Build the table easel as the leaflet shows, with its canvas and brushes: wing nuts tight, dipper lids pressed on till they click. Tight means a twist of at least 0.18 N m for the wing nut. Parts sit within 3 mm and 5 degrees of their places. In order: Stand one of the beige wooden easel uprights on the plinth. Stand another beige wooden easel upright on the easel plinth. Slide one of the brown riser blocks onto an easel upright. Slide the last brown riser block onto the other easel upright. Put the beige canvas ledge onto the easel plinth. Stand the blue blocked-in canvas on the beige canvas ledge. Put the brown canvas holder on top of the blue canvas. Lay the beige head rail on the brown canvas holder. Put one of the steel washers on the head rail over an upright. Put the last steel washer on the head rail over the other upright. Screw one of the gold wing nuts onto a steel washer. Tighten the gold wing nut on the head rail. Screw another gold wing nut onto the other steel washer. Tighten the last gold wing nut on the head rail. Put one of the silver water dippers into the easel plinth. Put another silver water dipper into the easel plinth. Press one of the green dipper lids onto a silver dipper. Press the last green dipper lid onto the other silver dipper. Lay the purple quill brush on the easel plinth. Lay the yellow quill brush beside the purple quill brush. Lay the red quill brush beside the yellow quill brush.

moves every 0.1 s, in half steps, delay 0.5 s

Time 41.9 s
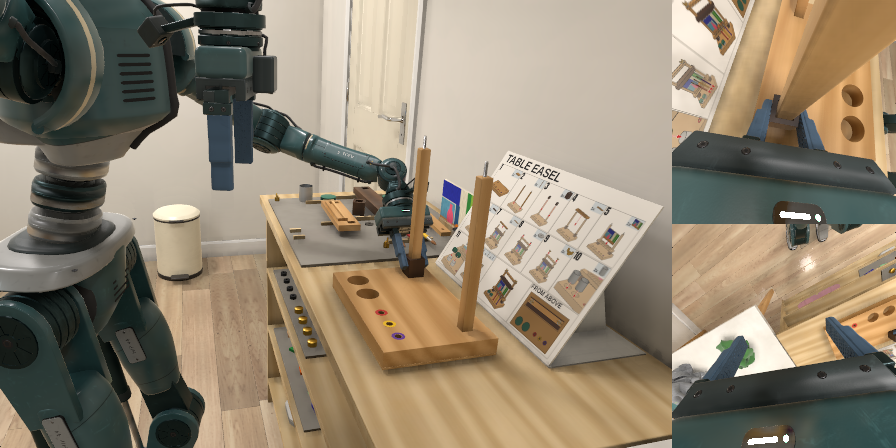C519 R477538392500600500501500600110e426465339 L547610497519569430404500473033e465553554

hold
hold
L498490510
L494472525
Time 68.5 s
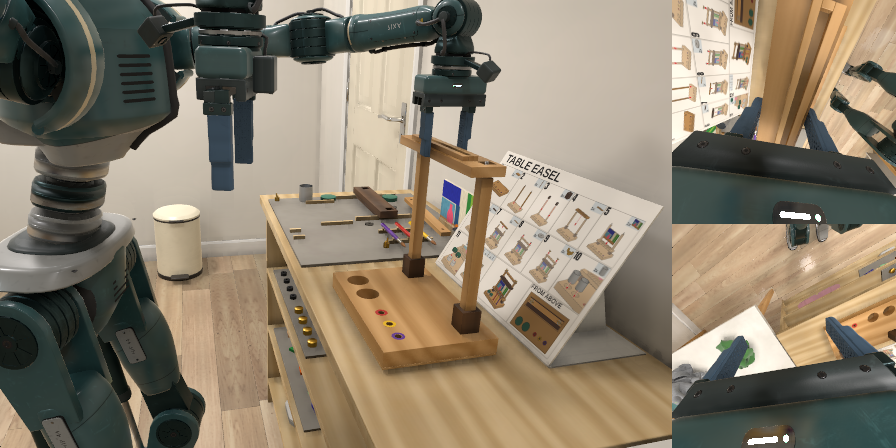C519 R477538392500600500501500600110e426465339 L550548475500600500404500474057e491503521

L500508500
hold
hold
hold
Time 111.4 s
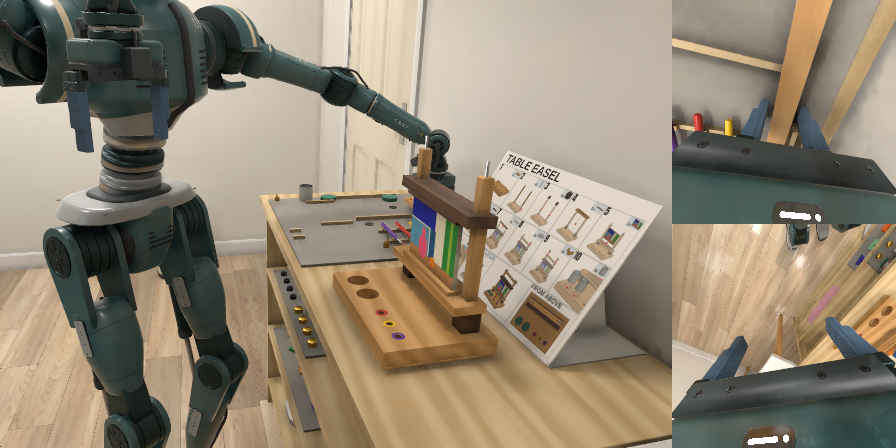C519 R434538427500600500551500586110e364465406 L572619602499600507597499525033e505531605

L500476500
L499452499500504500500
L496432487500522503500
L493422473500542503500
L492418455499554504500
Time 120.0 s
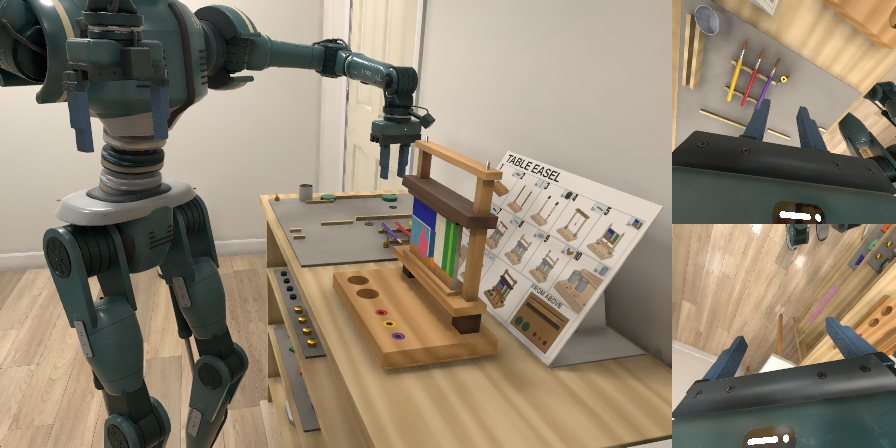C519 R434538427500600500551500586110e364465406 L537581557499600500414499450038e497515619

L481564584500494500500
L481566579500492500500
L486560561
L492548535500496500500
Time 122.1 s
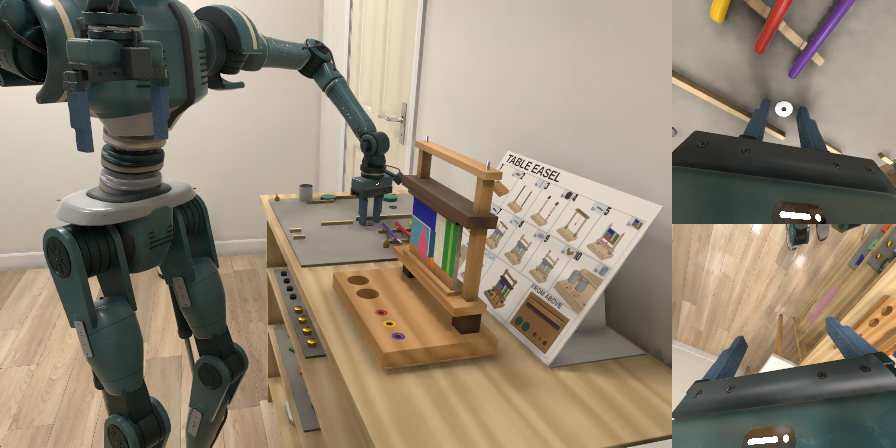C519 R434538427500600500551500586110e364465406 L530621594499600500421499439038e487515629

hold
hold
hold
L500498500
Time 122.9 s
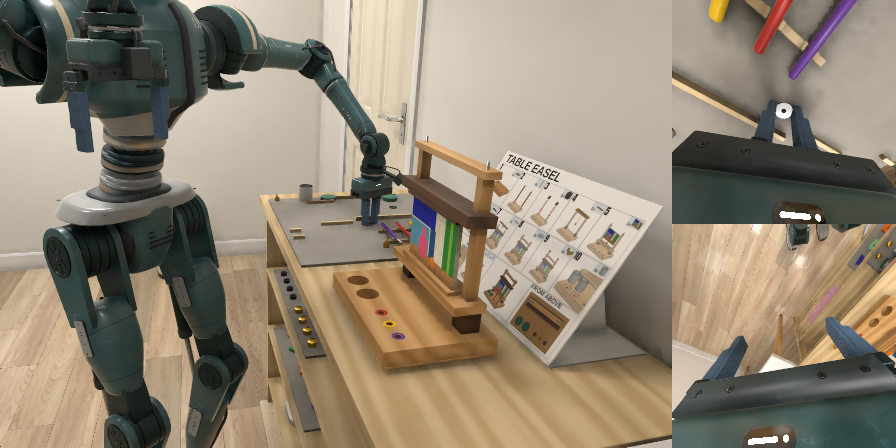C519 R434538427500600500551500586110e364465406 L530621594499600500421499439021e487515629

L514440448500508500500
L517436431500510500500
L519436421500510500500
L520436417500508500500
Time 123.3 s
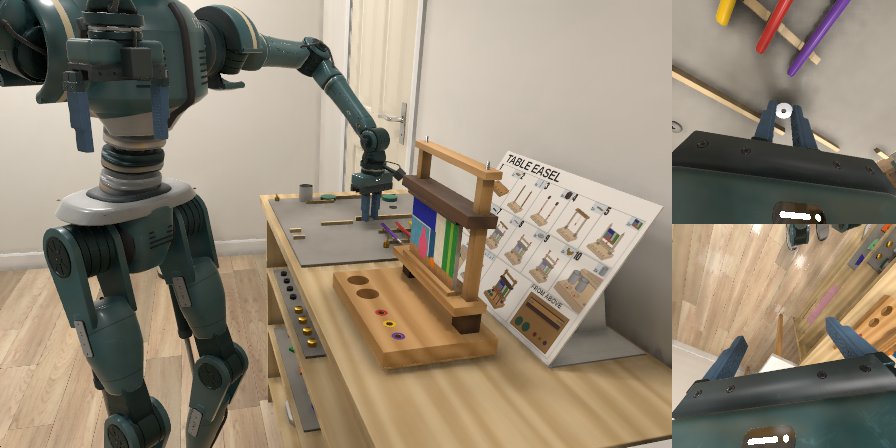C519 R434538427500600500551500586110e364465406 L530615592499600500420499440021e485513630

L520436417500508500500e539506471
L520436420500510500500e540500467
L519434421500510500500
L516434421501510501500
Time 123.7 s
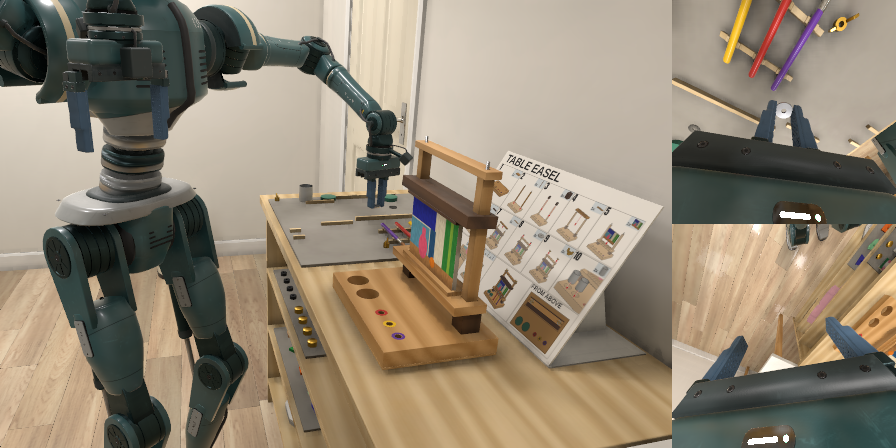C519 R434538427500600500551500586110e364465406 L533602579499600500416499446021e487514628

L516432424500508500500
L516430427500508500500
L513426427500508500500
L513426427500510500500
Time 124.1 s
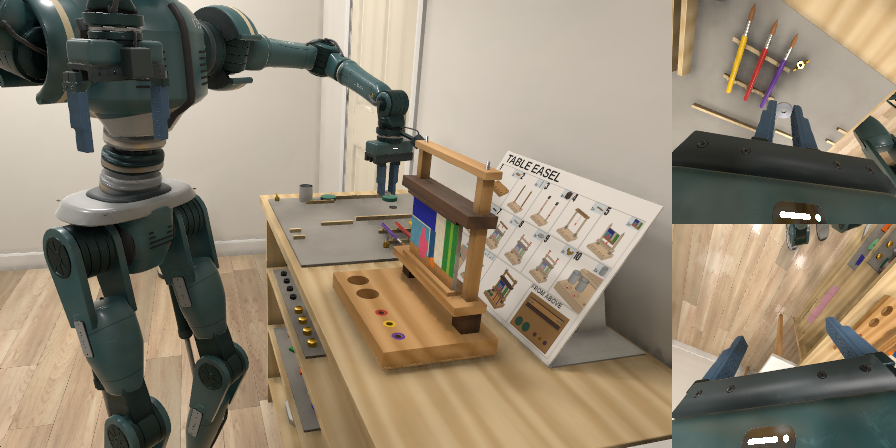C519 R434538427500600500551500586110e364465407 L538588562500600500413500452021e496514621

L511426425500510500500
L511428425500508500500
L510432424500508500500
L510434421500508500500
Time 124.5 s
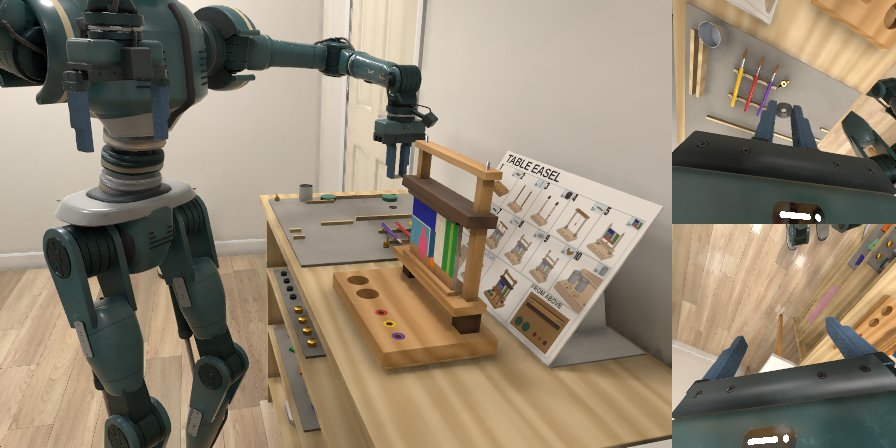C519 R434538427500600500551500586110e364465407 L541572546499600500410500457021e504513611

L510436418500508500500
L510436415499508499500
L507440415499508499500
L509448417500508500500
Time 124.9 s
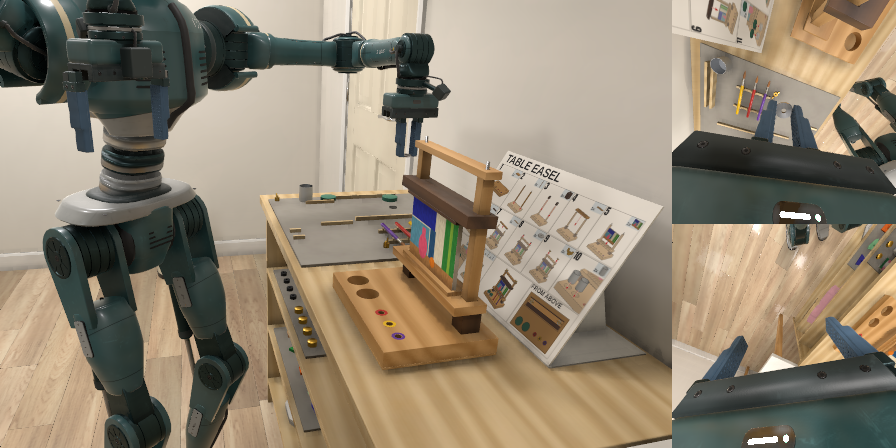C519 R434538427500600500551500586110e364465407 L543557529499600500407500463021e512510597

L507466429500508500500
L505488448500506500500
L503508472499504499500
L502520487499504499500
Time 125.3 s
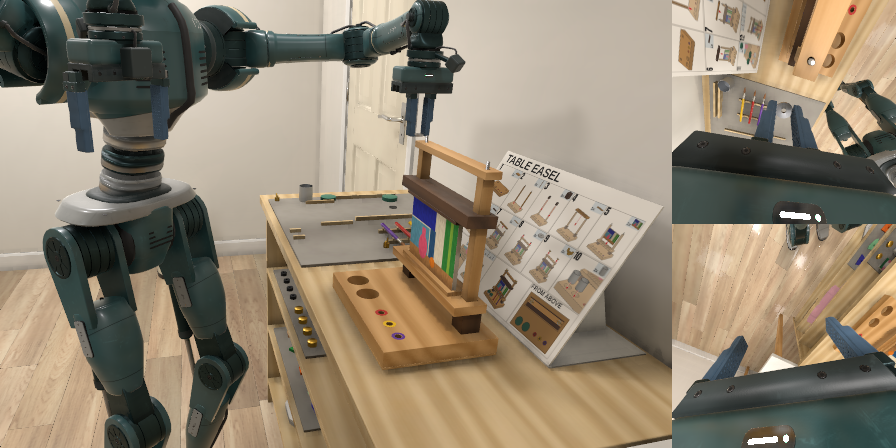C519 R434538427500600500551500586110e364465407 L545543511499600500405500469021e518505579

L501516496
hold
hold
hold
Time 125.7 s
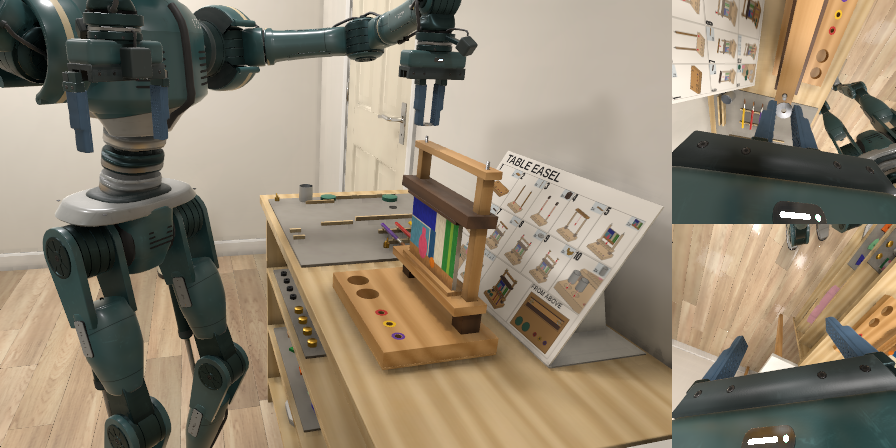C519 R434538427500600500551500586110e364465407 L546540500499600500404499473021e519502567

hold
L501504501
L501510501499500501500
L500512500
L500512500
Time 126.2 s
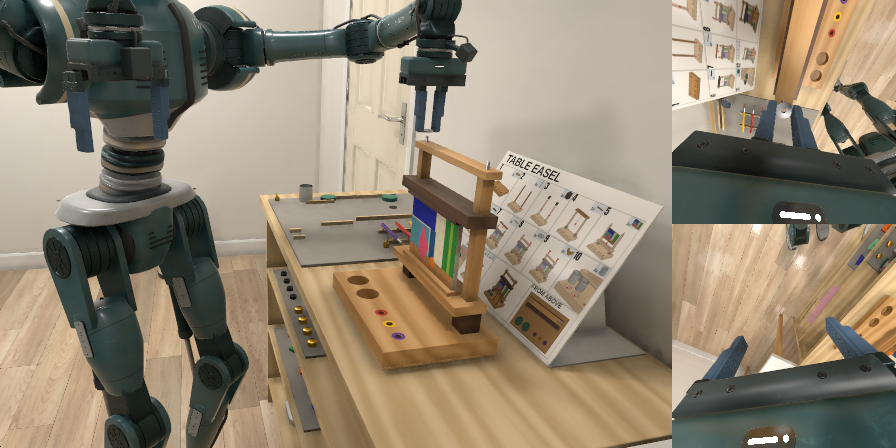C519 R434538427500600500551500586110e364465407 L546542499500600500403500475021e519503567

L500512500
L500512500
L500512500
L500512500
hold
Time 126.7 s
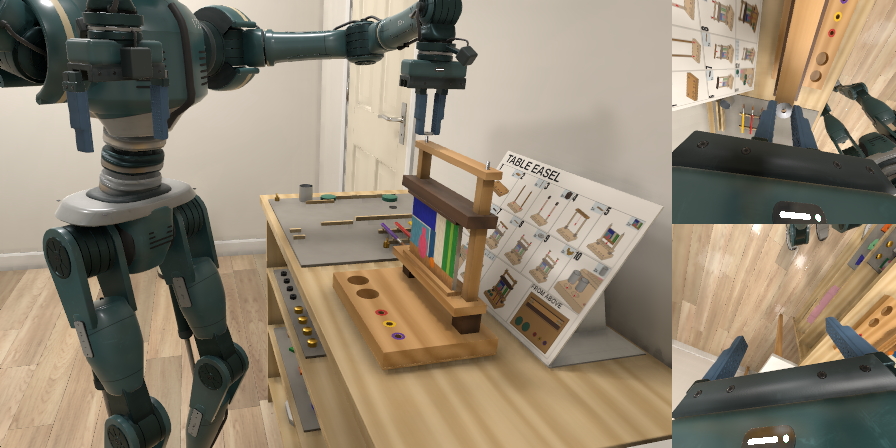C519 R434538427500600500551500586110e364465407 L546544499499600499403499475021e519504568

hold
hold
L500500500500500500517
hold
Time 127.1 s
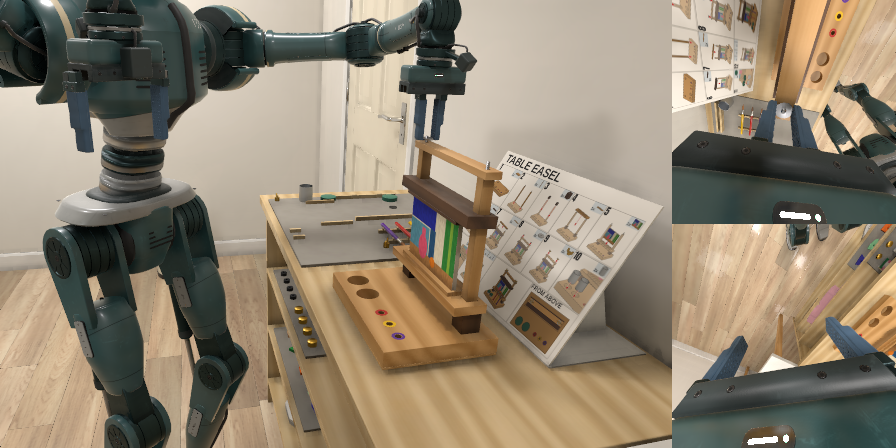C519 R434538427500600500551500586110e364465407 L546546499499600499403499475021e519505568

hold
hold
L500488500
L500468500
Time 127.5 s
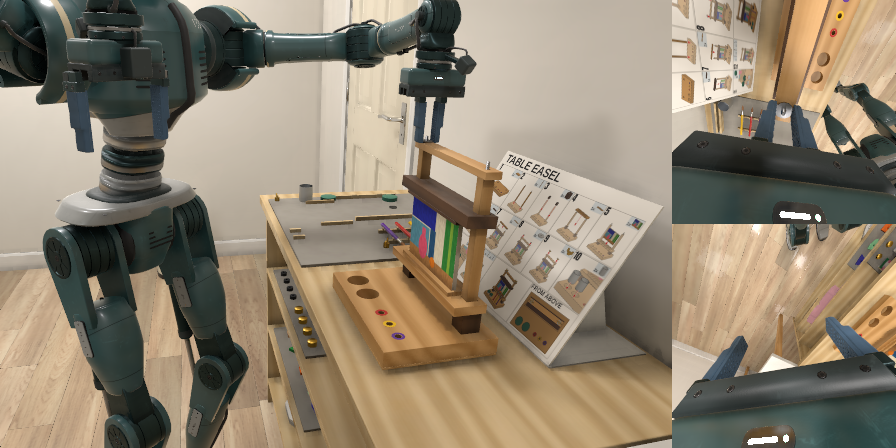C519 R434538427500600500551500586110e364465407 L546547499499600499403499475022e519505568

L501460504500498500500
L500470514500494500500
L501486535500490500500
L500504561500486500500e496502559
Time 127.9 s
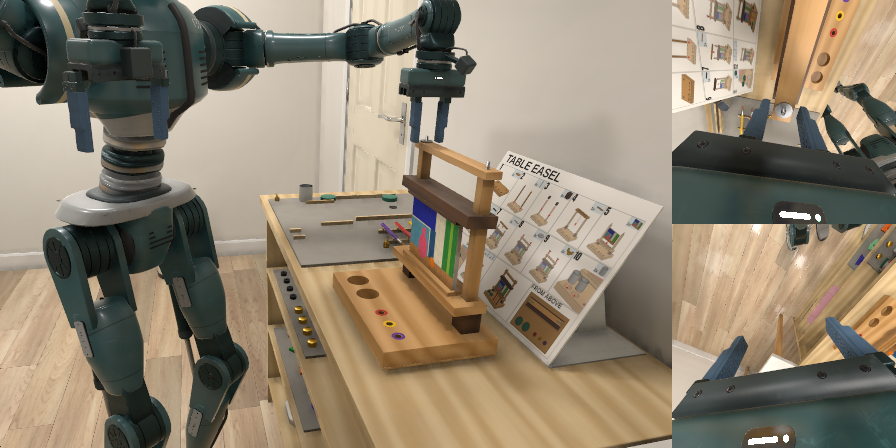C519 R434538427500600500551500586110e364465407 L546546499499600500403499475038e519505568

L501522582500484500500e490506582
L500534592500484500500e484512590
L499538595500484500500e481520584
L501542593500484500500
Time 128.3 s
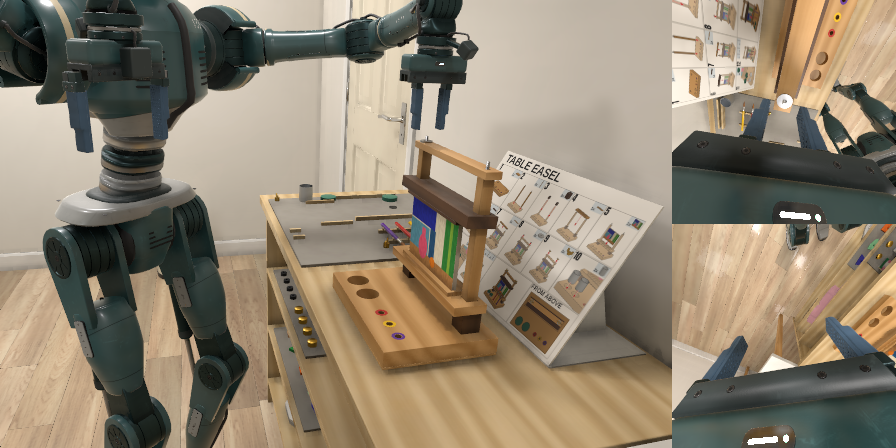C519 R434538427500600500551500586110e364465407 L546540501499600499404499472038e519503571

L504544593501486501500
L504546593501486501500
L505544592500486500500
L505546592500486500500
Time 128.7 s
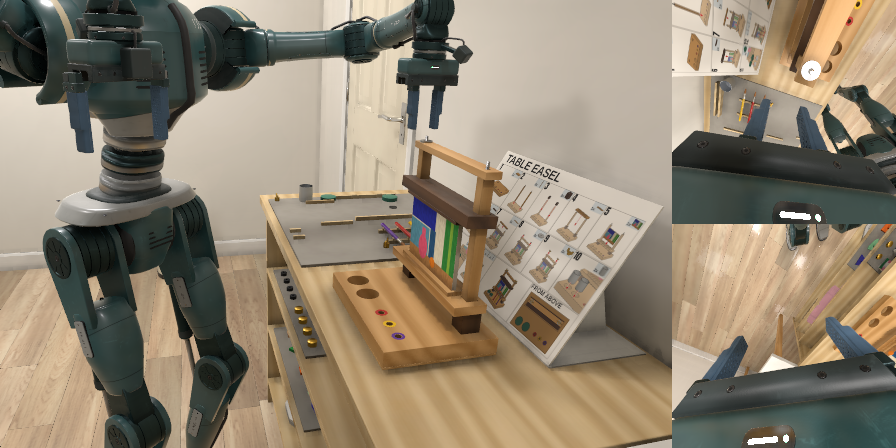C519 R434538427500600500551500586110e364465407 L547545519500600499408499461038e516505589

L507546591500486500500
L507546591500484500500
L507546591501484501500
L507546588501486501500
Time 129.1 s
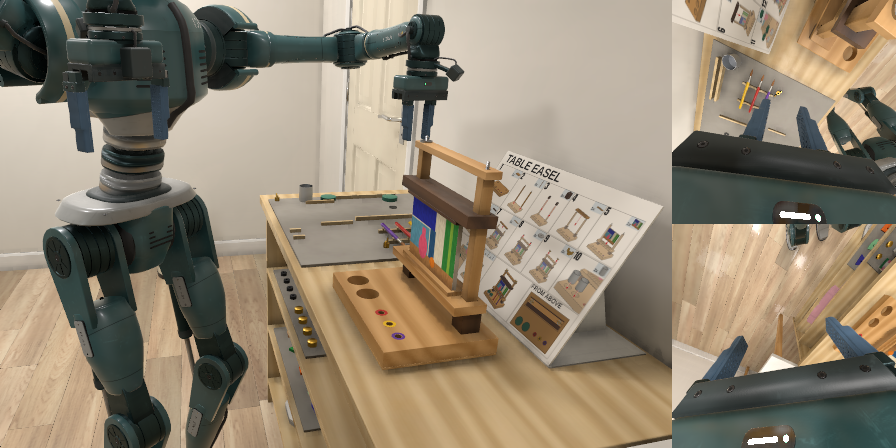C519 R434538427500600500551500586110e364465406 L547555542500600499414499450038e508509606

L507542579500488500500
L506534564501490499500
L503522541501494499500
L502508517
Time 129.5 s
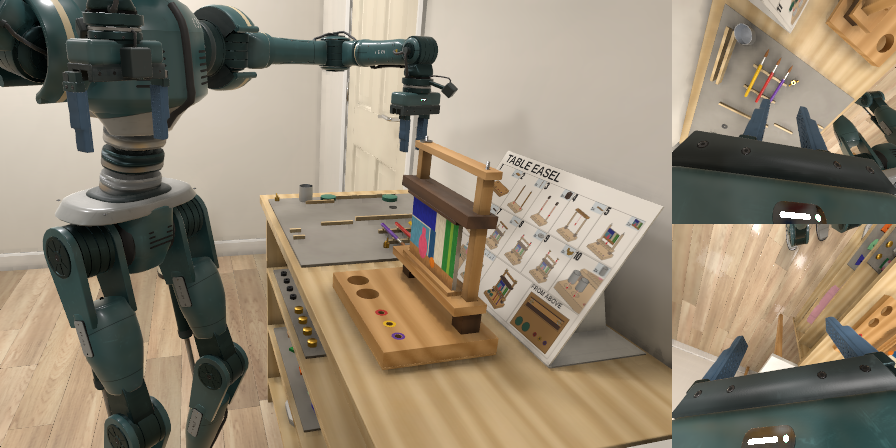C519 R434538427500600500551500586110e364465406 L549564559500600499419499441038e499511618

hold
hold
hold
hold
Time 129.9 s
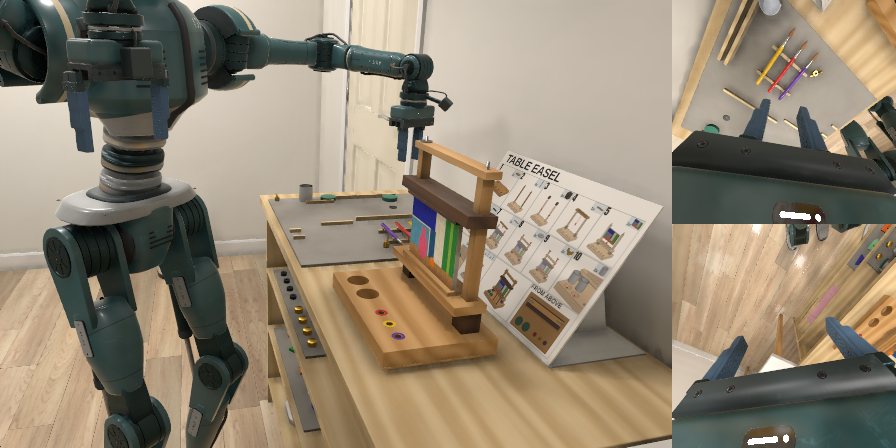C519 R434538427500600500551500586110e364465406 L550572574500600500424500435038e493512624

hold
L500500497
hold
hold
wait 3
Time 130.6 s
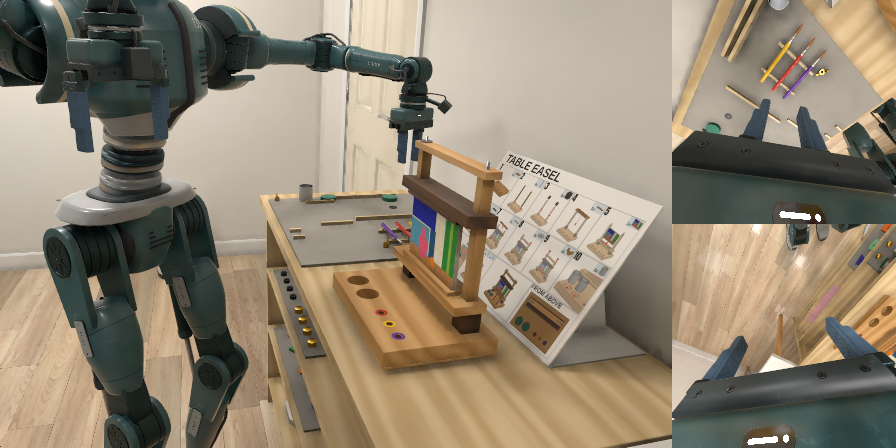C519 R434538427500600500551500586110e364465406 L550573575500600500424500434038e493512624

Re500500500 Le500510500
hold
Re500500500 Le499518501
hold
Le499518499
hold
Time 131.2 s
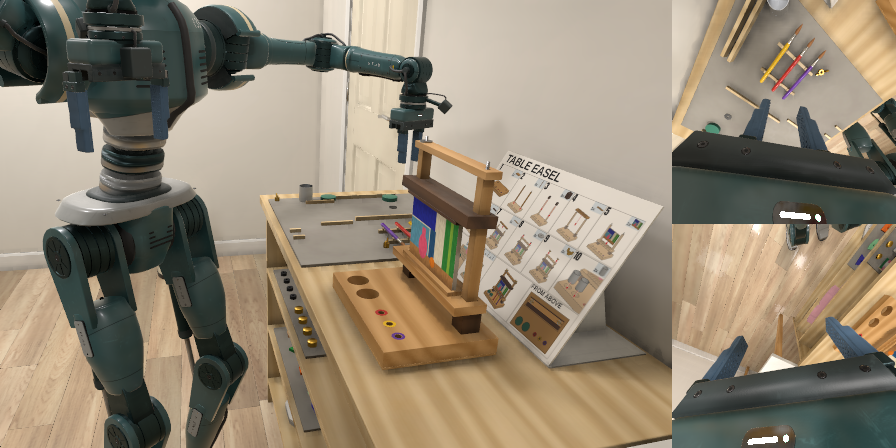C519 R434538427500600500551500586110e364465406 L550573575500600500424500434038e493512624

Le497524497
hold
Le497528497
L501500499e499532496
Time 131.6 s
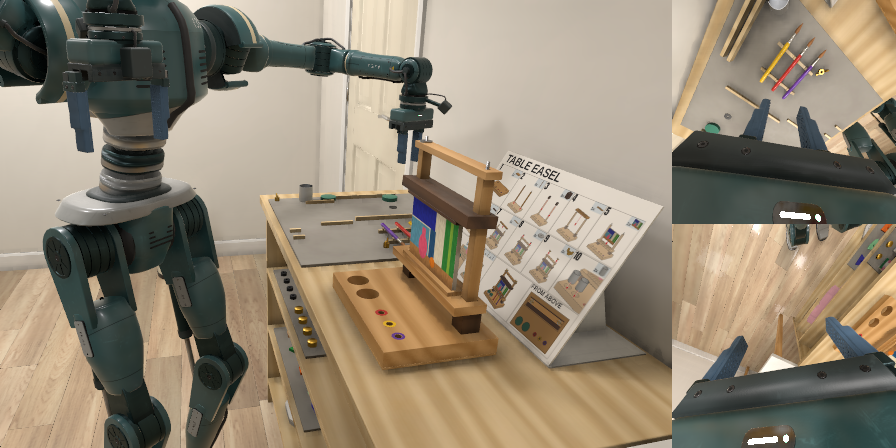C519 R434538427500600500551500586110e364465407 L550573575500600500425500434038e493516624

Le502530493
Le499534493
Le500538489
Le497546486
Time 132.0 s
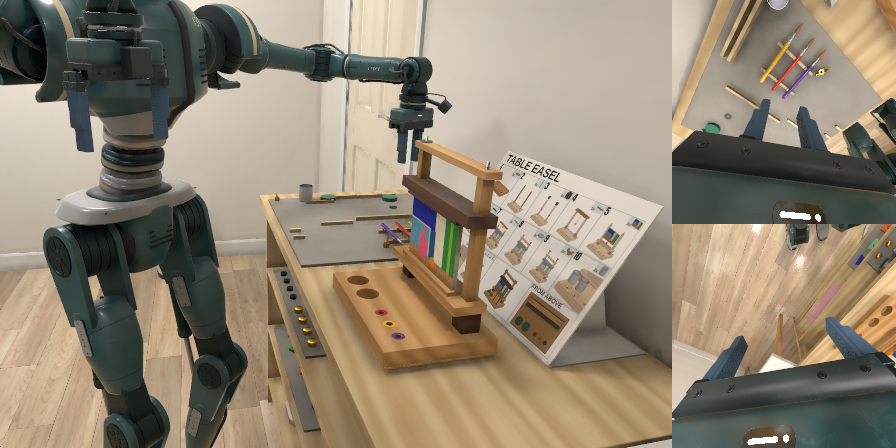C519 R434538427500600500551500586110e364465406 L550573575500600500424500434038e492520623

Le499550482
Le498554477
Le500540480
hold
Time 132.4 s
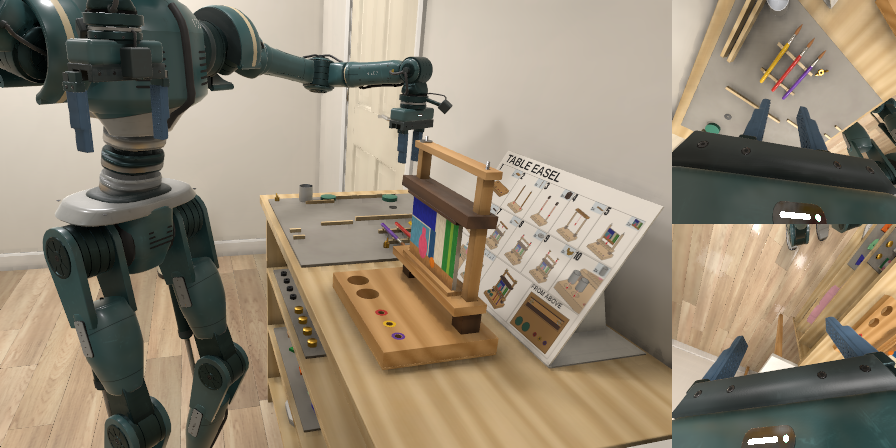C519 R434538427500600500551500586110e364465407 L550573575500600500425499434038e492528622

hold
hold
L500510517500496500500e491484517
L499522540500492500500e480470534
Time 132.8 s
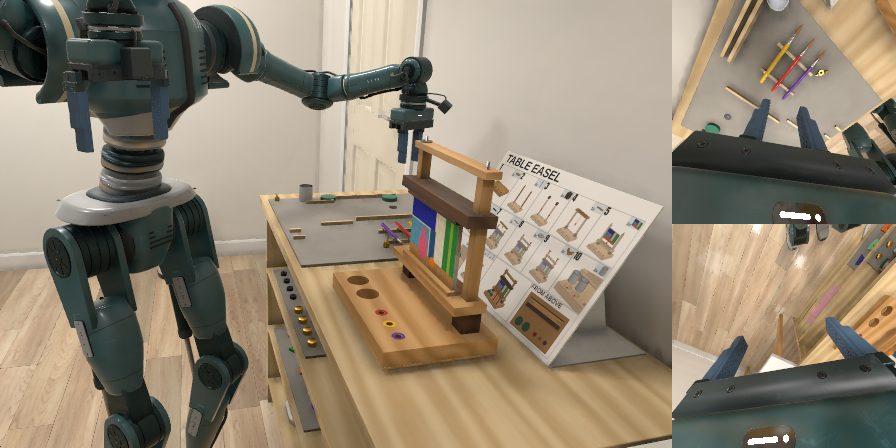C519 R434538427500600500551500586110e364465406 L550573575500600499425499434038e492538618

L499534565500488500500e469464543
L501544582500486500500
L501546588500486500500
L501544591500486500500e464484529
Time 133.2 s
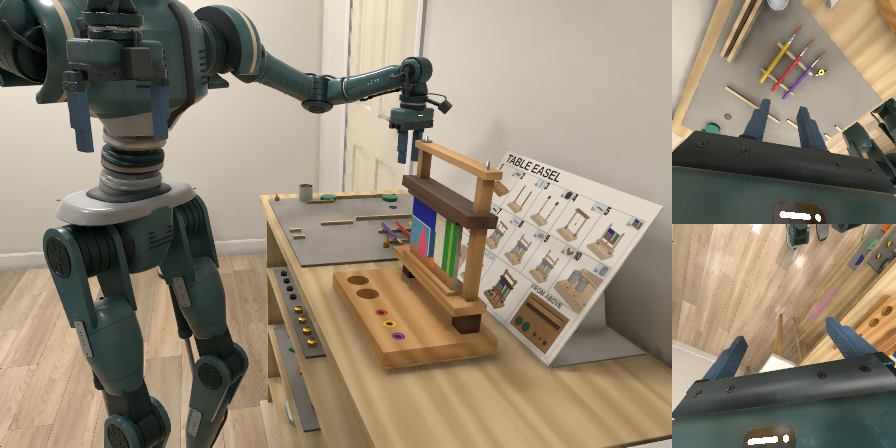C519 R434538427500600500551500586110e364465406 L550574576500600500425500434038e491537619

L501542593500486500500e468502519
L501544593500488500500e470516512
L500546592500488500500
L500548589500488500500
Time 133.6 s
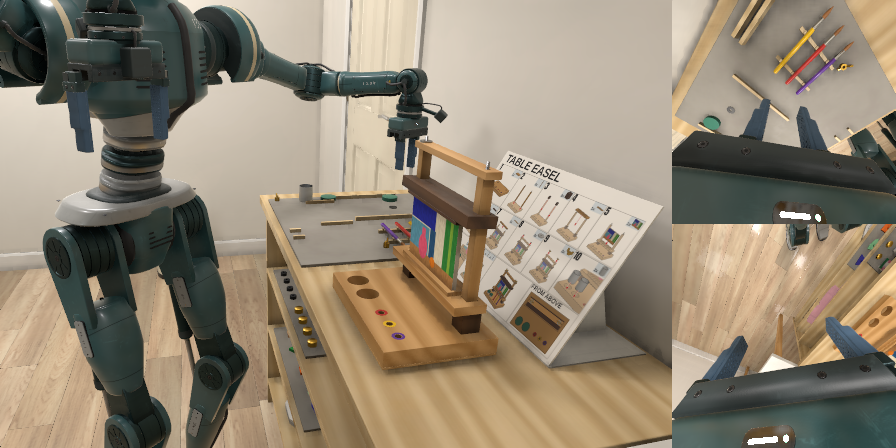C519 R434538427500600500551500586110e364465407 L550582593499600500432499427038e484529628

L500552589500488500500
L500558583503488500500
L500564572503488500500
L500564558501490499500
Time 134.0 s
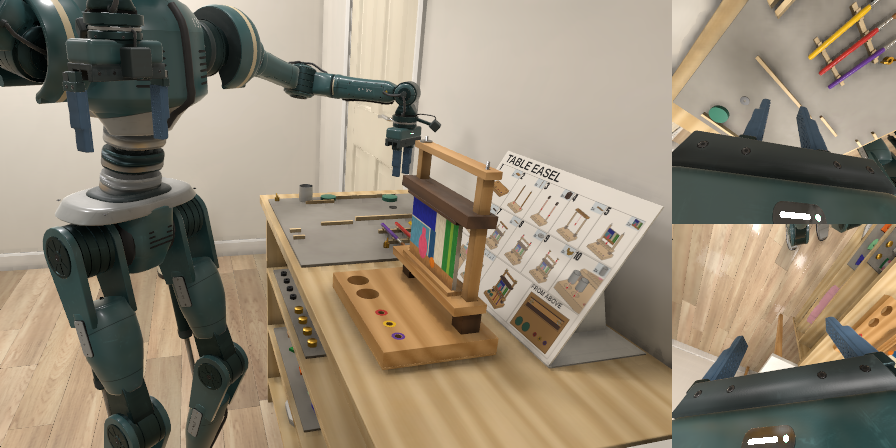C519 R434538427500600500551500586110e364465406 L550593615499600499441499420038e478532631

L501556535500494500500
L501542516500496500500
L503522503
L500508500
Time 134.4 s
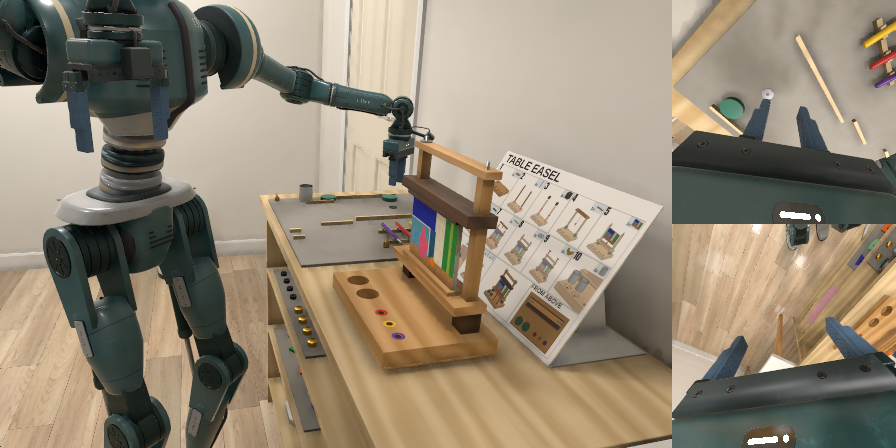C519 R434538427500600500551500586110e364465406 L550604630499600499447499415038e477535630

hold
hold
L501500499500492500500
L500504500500482500500
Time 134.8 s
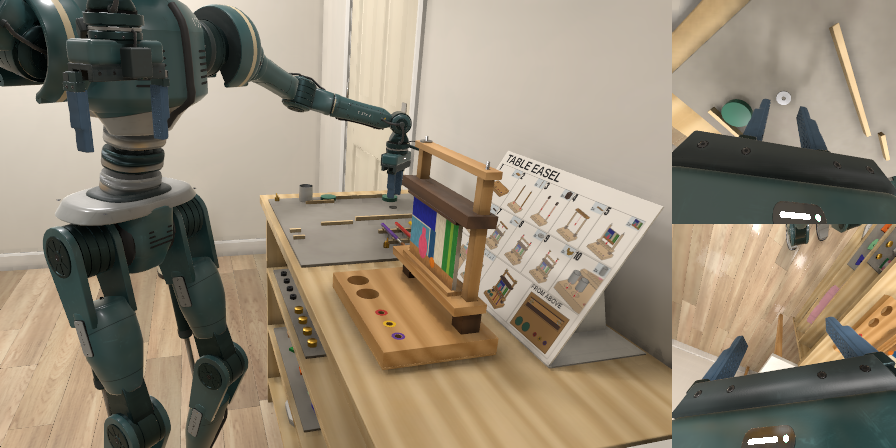C519 R434538427500600500551500586110e364465406 L550613635499600499450499413038e478539627

L500508500501474501500
L500508500503468500500
L500508500501466499500e496514496
L499510499500466500500
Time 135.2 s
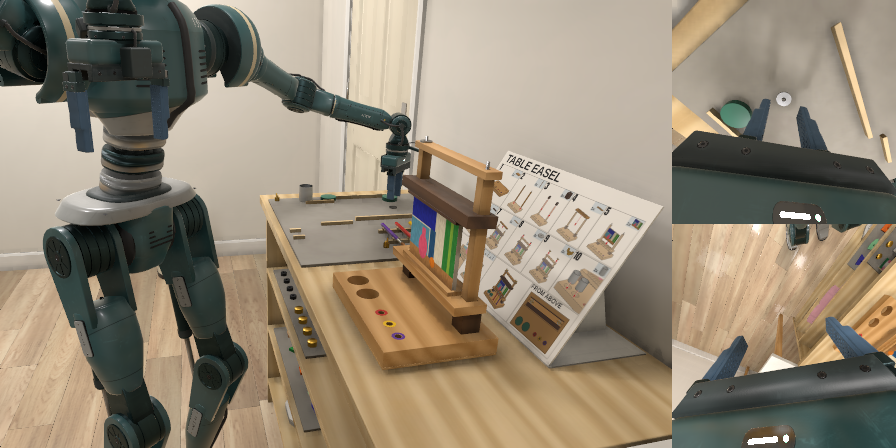C519 R434538427500600500551500586110e364465406 L550614635500600499452499412038e478539627

L500520500501472501500
L500528500501482501500
L500528500500490500500
L500522500
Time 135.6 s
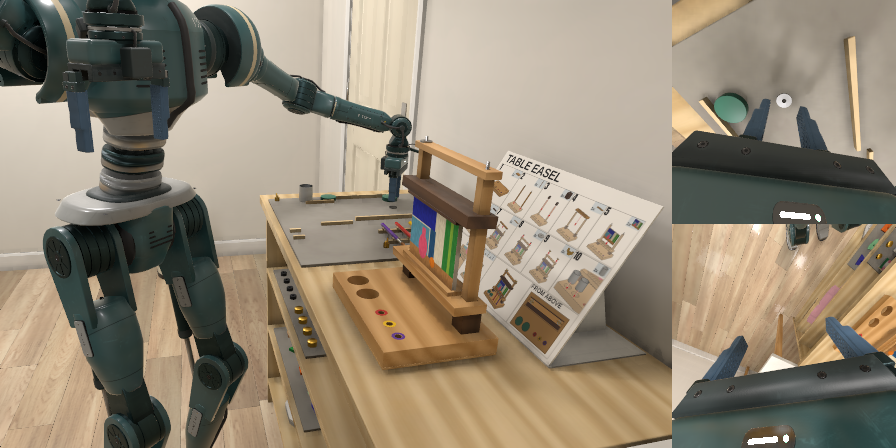C519 R434538427500600500551500586110e364465406 L550616635500600500476500403038e478541626

L500514500
hold
hold
hold
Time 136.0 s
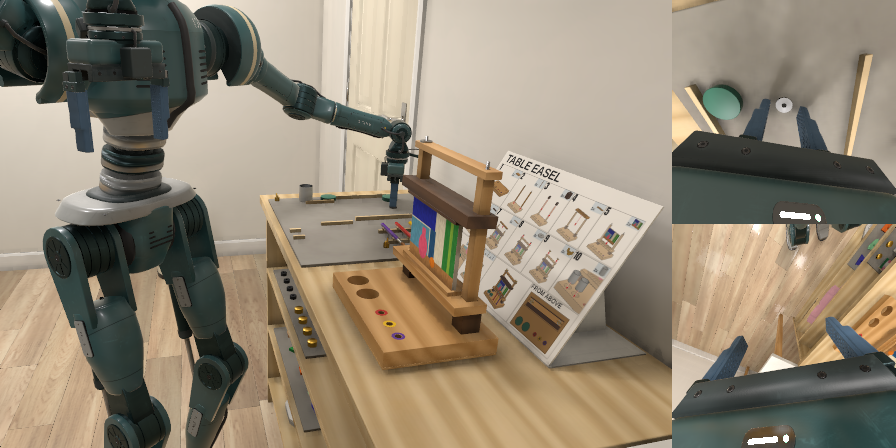C519 R434538427500600500551500586110e364465406 L550621635499600500488500401038e479545624

L500502500500500500462
hold
hold
hold
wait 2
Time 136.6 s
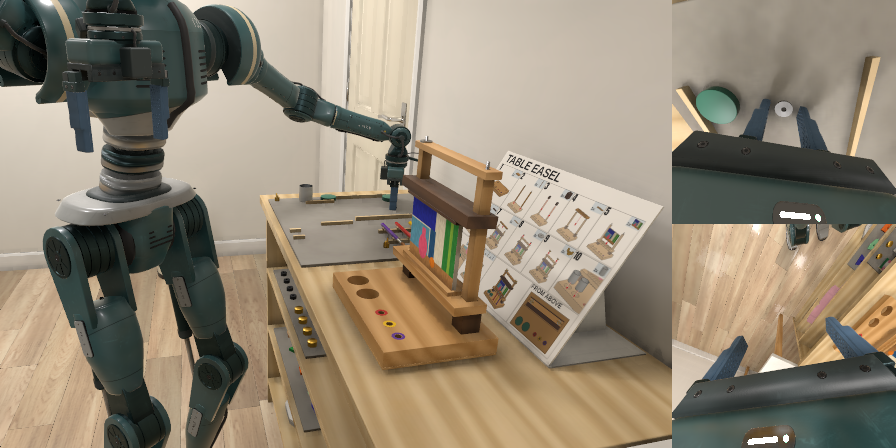C519 R434538427500600500551500586110e364465406 L550622635499600500488500401038e480545623

L499494501
L499478501
L502460493
L503452477500502500500
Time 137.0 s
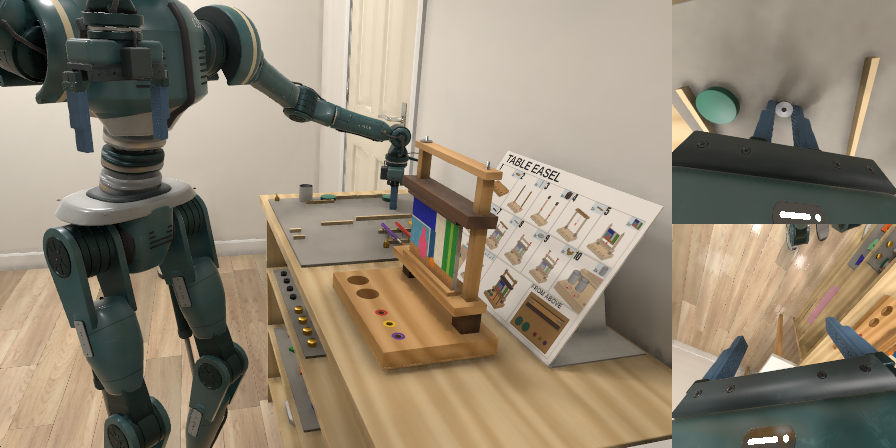C519 R434538427500600500551500586110e364465406 L550622635499600500488499401023e480545623

L507446458500504500500
L508444431500506500500
L512446411500506500500e506492500
L512454403499504501500e516502490
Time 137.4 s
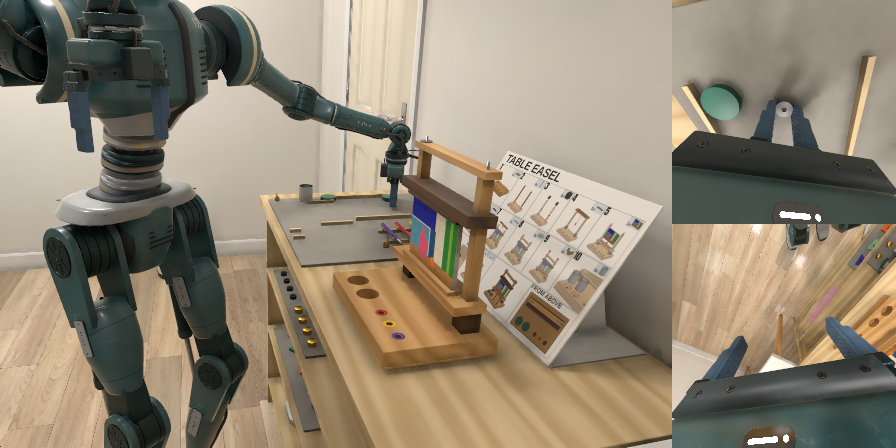C519 R434538427500600500551500586110e364465406 L550616634499600500488500401023e479543625

L513458401499504501500e522504485
L512460400e526508478
L512462397500504500500
L512466397
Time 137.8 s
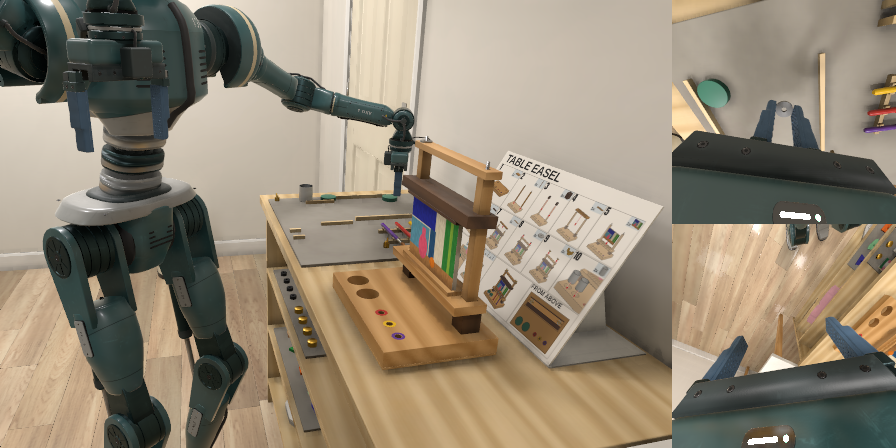C519 R434538427500600500551500586110e364465406 L552606621500600501484501401023e478539627

L513468398497504500500
L512468397497506500500
L512468397
L512470397500504500500
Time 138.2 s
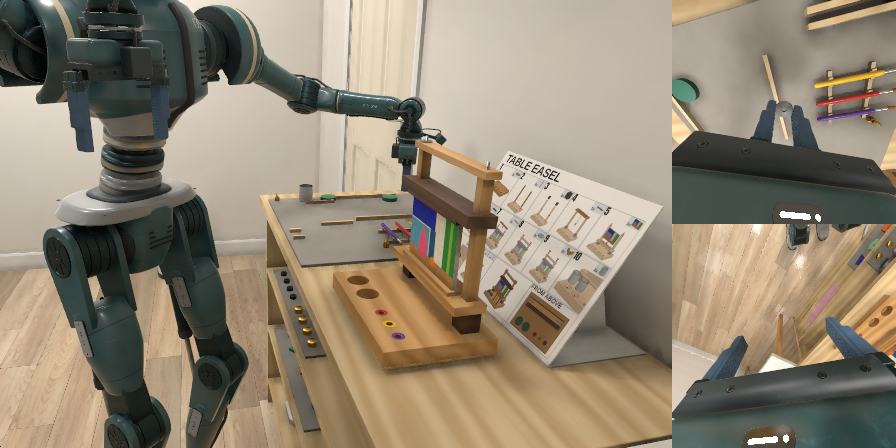C519 R434538427500600500551500586110e364465406 L555597599499600501481500402023e484541623

L512472397500504500500
L512472397500504500500e545494443
L509474408e541482453
L507480429499502499500e531488460
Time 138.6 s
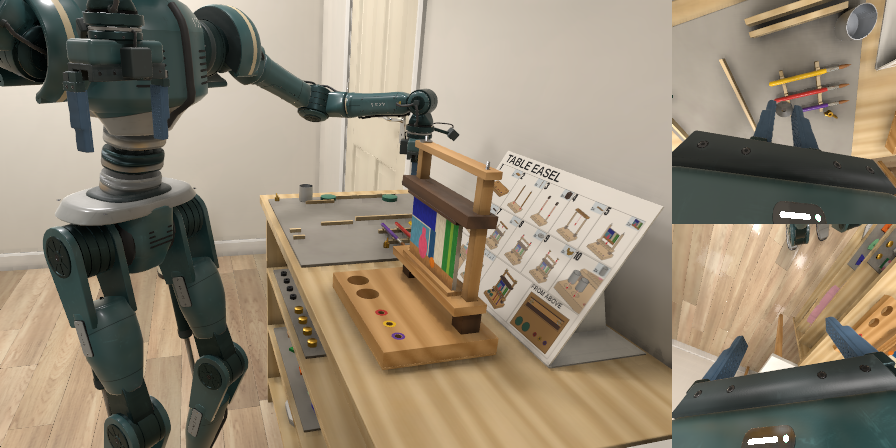C519 R434538427500600500551500586110e364465406 L557590577499600500478500402023e492545613

L504488452e519492474
L502496479
L501498496
hold
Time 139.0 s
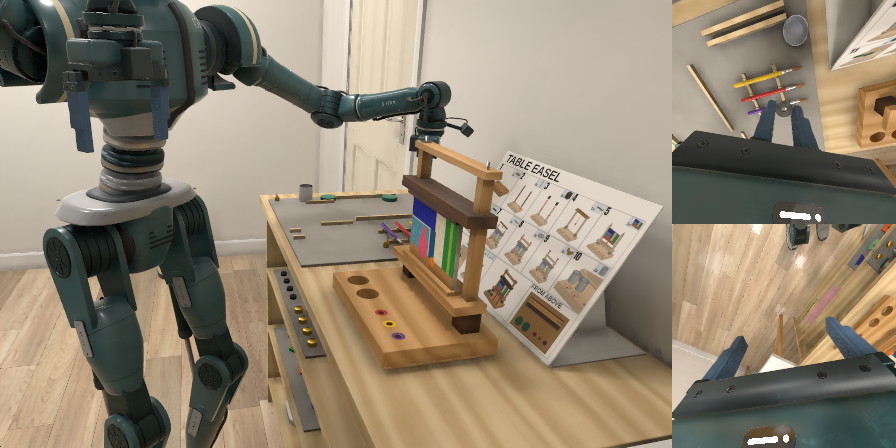C519 R434538427500600500551500586110e364465407 L560584556499600501476500403023e502544600

hold
hold
hold
L500502503
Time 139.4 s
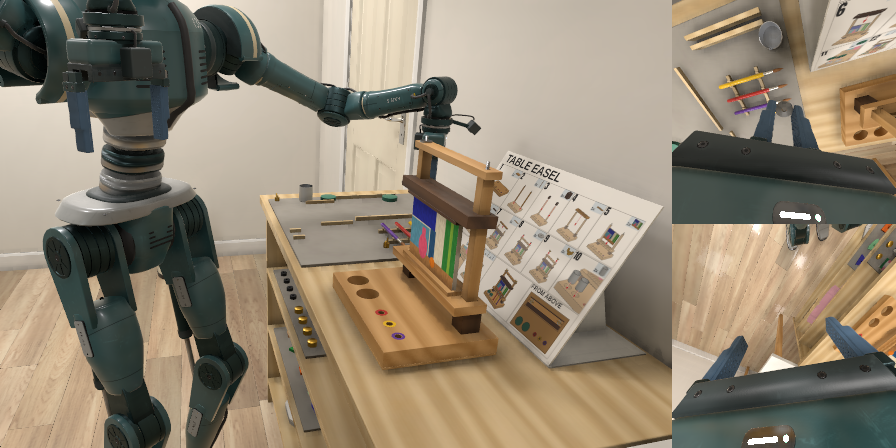C519 R434538427500600500551500586110e364465406 L560582549500600500475500403023e504543597

hold
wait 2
B501499501
B504494506
B509488512
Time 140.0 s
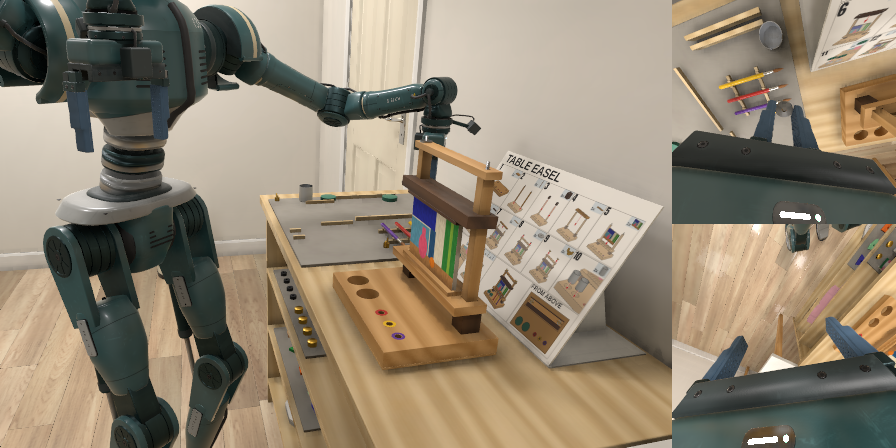C519 R434538427500600500551500586110e364465406 L560582550500600500475500403023e504543597

B514482518
B519477523
B523472527
B526468531
B527466533
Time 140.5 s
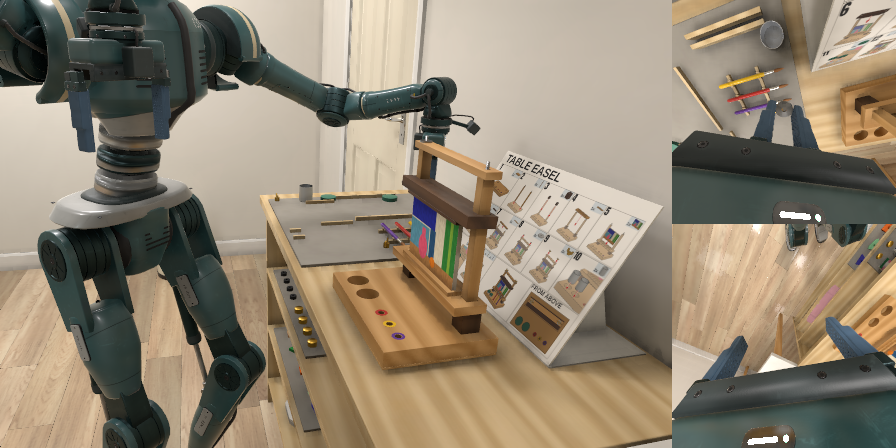C519 R436538425500600500549500587110e366465403 L560582550500600499477499403023e503543596

B528466534
B528467534
B527468533
B524470530
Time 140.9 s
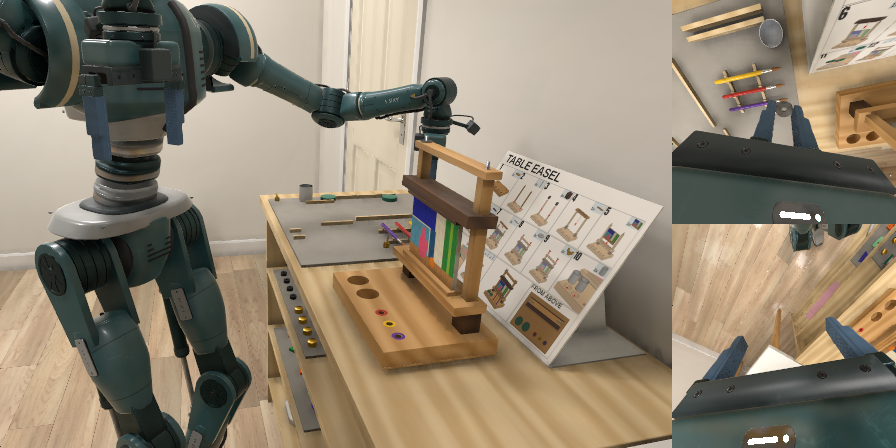C519 R446538413500600500542500591110e378465386 L560582547500600500484500401023e499543589

B521473526
B517478522
L500500500 B513484516
B509490510
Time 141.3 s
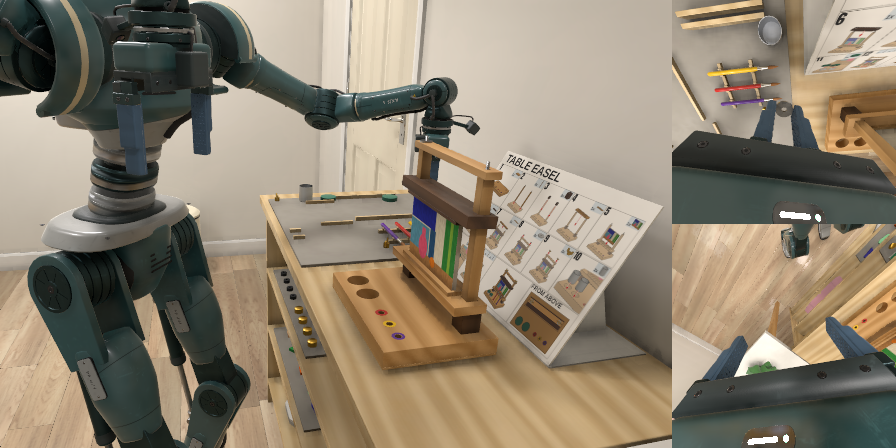C519 R462538398500600500532500595110e396465366 L560582544500600500496500400023e496543580

B504496504
hold
hold
hold
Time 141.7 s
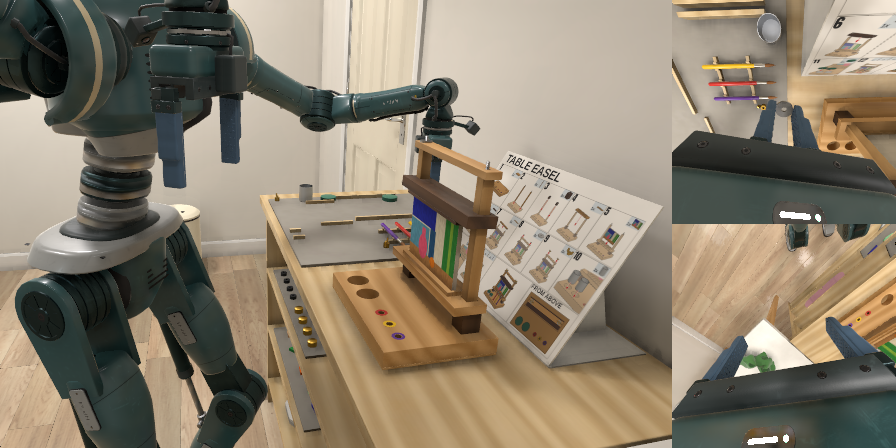C519 R471538391500600500526500597110e408465353 L560582542500600500502500400023e493543574

hold
hold
Le501484510
Le502466520
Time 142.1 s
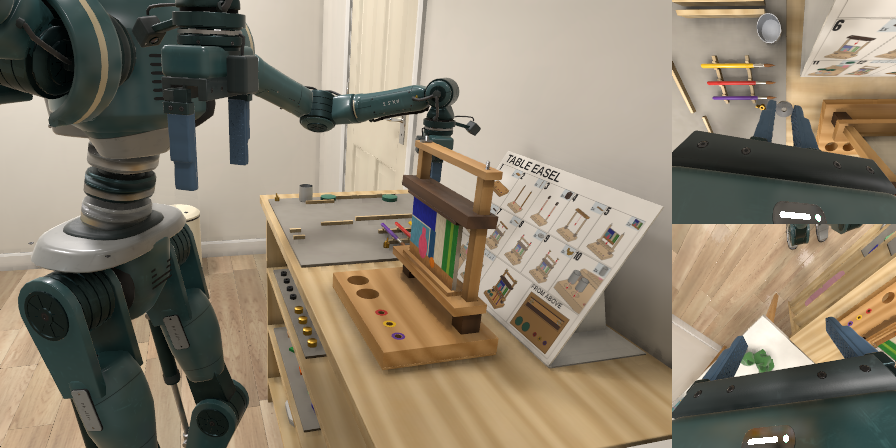C519 R472538391500600500526500597110e410465352 L560582543500600500502500400023e494543573

Le502458523
Le502460520
Le502462517
Le503462514
